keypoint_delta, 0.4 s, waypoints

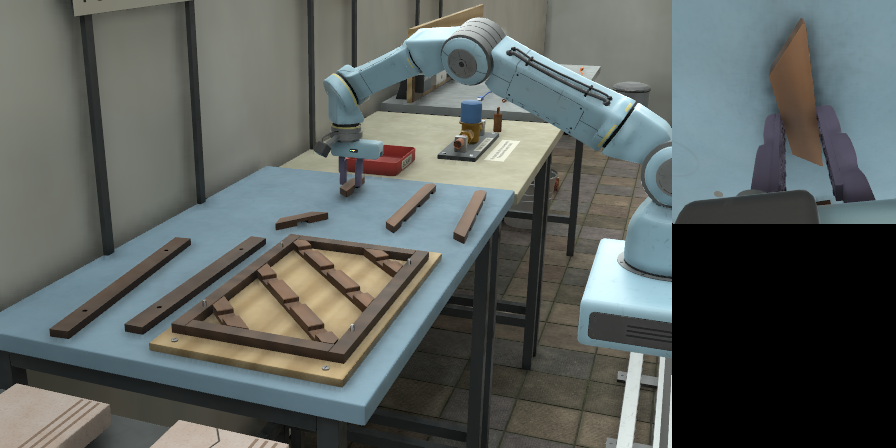R 18 500 1769, -1 100 0, 94 1 -34, 23. Base. Camera 530, 0 32 95, 100 1 0

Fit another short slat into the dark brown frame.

R497447454522500489481500510 B500500500
